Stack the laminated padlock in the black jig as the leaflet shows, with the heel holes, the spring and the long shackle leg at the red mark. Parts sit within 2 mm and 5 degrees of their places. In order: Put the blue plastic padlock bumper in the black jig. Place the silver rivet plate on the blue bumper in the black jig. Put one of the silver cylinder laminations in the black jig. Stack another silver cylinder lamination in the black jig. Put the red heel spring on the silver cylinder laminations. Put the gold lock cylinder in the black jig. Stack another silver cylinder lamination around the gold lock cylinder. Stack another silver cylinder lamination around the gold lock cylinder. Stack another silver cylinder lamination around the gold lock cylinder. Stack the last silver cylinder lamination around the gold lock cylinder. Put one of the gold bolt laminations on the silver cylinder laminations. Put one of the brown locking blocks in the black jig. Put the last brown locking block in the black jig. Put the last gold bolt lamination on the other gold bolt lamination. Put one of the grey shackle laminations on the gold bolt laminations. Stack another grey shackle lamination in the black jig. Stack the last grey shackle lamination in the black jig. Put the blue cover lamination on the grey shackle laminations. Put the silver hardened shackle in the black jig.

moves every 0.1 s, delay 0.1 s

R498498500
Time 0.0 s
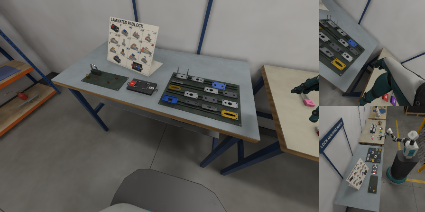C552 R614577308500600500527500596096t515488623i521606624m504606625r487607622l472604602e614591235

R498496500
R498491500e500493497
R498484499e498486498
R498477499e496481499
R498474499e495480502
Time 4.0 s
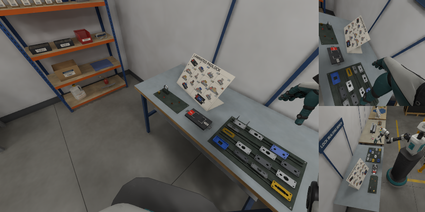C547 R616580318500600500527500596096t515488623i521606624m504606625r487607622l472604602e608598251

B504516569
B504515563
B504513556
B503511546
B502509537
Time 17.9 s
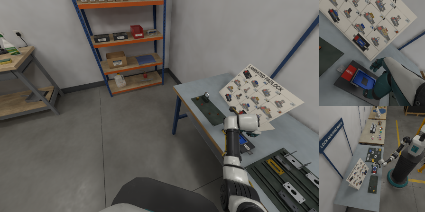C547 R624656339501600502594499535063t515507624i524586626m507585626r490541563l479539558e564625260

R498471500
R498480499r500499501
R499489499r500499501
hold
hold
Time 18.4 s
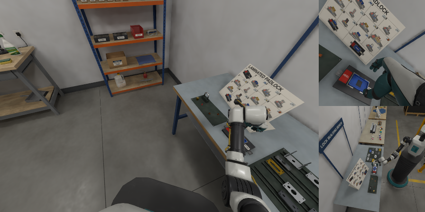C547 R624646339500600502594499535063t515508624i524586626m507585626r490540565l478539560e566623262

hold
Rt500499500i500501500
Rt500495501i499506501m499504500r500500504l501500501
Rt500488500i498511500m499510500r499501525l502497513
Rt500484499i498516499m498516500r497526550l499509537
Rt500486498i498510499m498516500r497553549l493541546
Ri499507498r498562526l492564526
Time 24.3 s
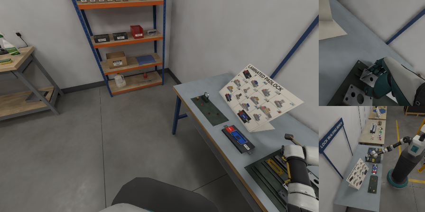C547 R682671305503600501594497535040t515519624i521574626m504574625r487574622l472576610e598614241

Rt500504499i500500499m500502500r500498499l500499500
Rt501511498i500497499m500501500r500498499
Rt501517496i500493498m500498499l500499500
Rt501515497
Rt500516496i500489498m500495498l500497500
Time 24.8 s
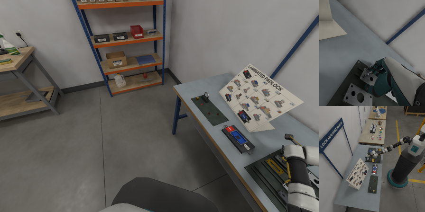C547 R682671305503600501594497535036t516522624i521573625m504573625r487572622l472572609e598614241

Rm500495499
hold
R496495501
R493489503
R487482506
R481478509
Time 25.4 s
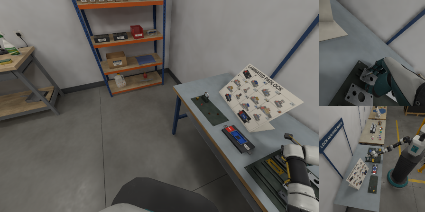C547 R680669306503600501594496535035t516522624i521572625m504572625r487572622l472569609e598614239

R474479514
R468485518
R460490523
R455495526500499501500
R451497529
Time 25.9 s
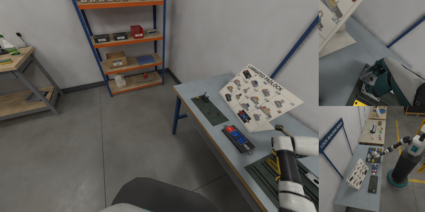C547 R664661315504600501594496535035t516522624i521572625m504572625r487572622l472569609e590620241

R450497529500499500500
R450497529500499500500
R450497528500498500500
R453498526
R457499524
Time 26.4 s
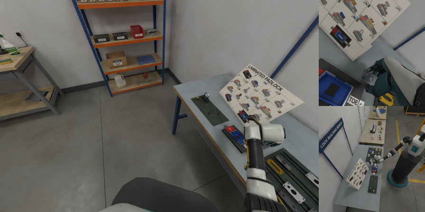C547 R640661330503600501593497537035t516522624i521572625m504572625r487572622l472569609e573625252

R465501520
R471503516
R478503512
R484501508501499501500
R491500504
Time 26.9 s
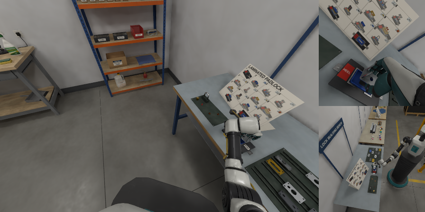C547 R625663339503600501593497538035t516522624i521572625m504572625r487572622l472569609e564626258

R496499501
hold
hold
Rt499516497i499490498
hold
hold
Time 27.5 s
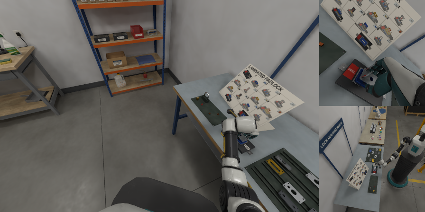C547 R623663340502600502592497538035t515522624i521572625m504572625r487572622l472569609e563626258

R499498499500500499500
hold
hold
hold
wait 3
R498499500499500500500
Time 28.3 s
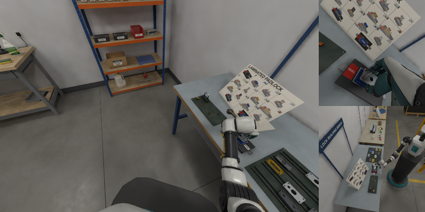C547 R623663340503600502592497538035t514522624i521572625m504572625r487572622l472569609e563626258

R498501501498501499500
R498503501498502499500
R498503500499501499500
R499503500
R499504499
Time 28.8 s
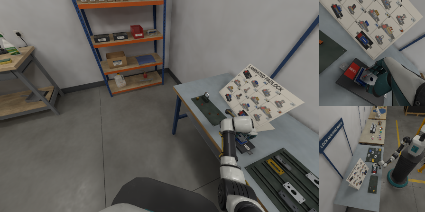C547 R623666340504600499593497537035t514522624i521572625m504572625r487572622l472569609e562625259

R499502499
R499498499
hold
hold
Rt501517496
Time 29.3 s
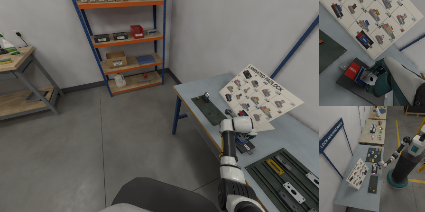C547 R623666341504600499593497537035t514522624i521572625m504572625r487572622l472569609e562625260

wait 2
Rt501512498i500493499m500497499
R499497500t500503500i500498500m500499500r500499500
R499496499t500499500i500501500m500501500r500501500l500501500
R498496499t500497500i500503500m500504500r500504500l500504500
R498496499t500495500i500505500m500506500r500506500l500507500
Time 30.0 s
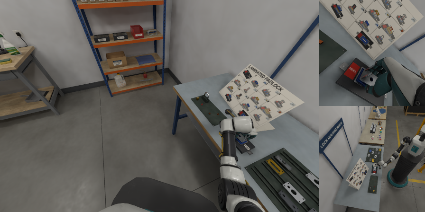C547 R623665340504600499593497537039t514520625i521574625m504574625r487574622l472571609e562625260

R498494500t500492500i500507500m500506500r500508500l500513500
R499491500t500495500i500505500m500504500r500505500l500509500
R499486500l500505499
R499478499
R499470499
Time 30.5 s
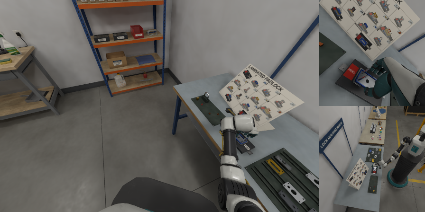C547 R623660340504600499593496537052t514513625i521580625m504580625r487581622l472582609e562625260

R499466499t501500500
R499467500
R499474500
R499481500
R499490499
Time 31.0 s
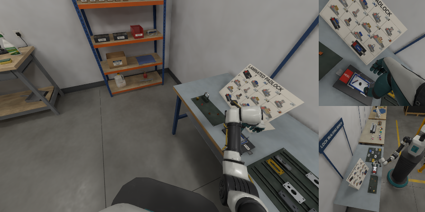C547 R623646341504600499593496537052t515513625i521580625m504580625r487581622l472583609e564623263

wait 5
R499498499
hold
hold
Rt500499500i500502500
Rt500494501i501508502m501504501r500494498l501499501
Rt500485501i502517501m501513501r501477488l503485499
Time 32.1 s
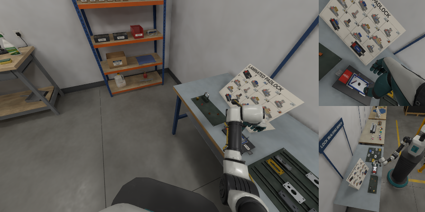C547 R623646340504600499593497537056t515511625i521584626m504581626r487579621l472583609e564623263

Rt500479499i502517499m502520500r502461465l505465486
Rt500482497i502516497m502520499r502469452l506459461
Rm501513499r502487461l504475457
Rr500499481l501494469
Rr500501495l500500490
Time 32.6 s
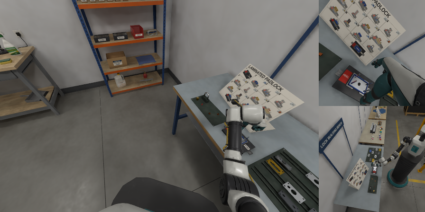C547 R623646340504600499593497537096t515488623i524606624m506606625r490540568l479538564e564623263

Rr500500499l501500498
Rl501500498
R499498498t500513502i500493502m500493500l500501497
R502499496t500518502i500488502m500488500l500501498
R507499492499500501500t500515501i500487501m500488500
R514500488499500503500t500511500i500490499m500488500
R520502483499501504500t500512500i500491499m500488500
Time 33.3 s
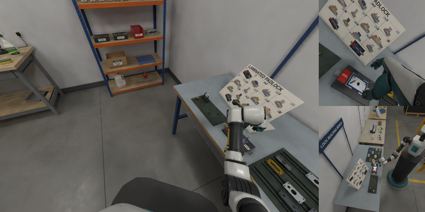C547 R625646338503600498593498537073t515505625i524592626m506593625r490540567l479539560e567623261

R526506477499501505500t500507500i500490500m500488500
R531509472499501505500t500505500i500488500m500489500
R537511468498501506500t500503500i500495500m500495500
R541511465498501507500i500496500m500497500
R543512464498501508500t500499500i500499500
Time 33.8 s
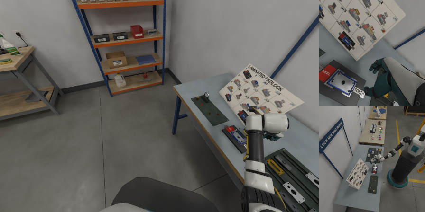C547 R641651325493600496593508536048t515515625i524579625m506578626r490540567l479539560e584621249

R542512465498501508500t500504499i500496499m500496499r500500499l500500499
R538514467498501507500t500501500i500499500m500499500l501500500
R532514471498501505500t500507499i500496500m500497499r500500499l500500499
R526514477499501504500t500500501i500501500m500501500r500500501l500500501
R521512482499501503500t500499500i500501500
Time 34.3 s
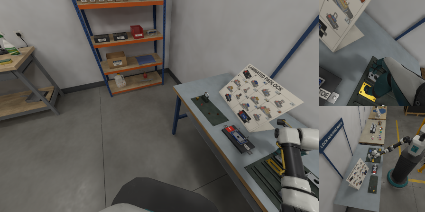C547 R660659309480598492592521533040t515520624i524574625m506574625r490540566l479539559e598614240

R514509487499500502500
R508505492500500501500
R503501496r500500499
R500499498500500500500
hold
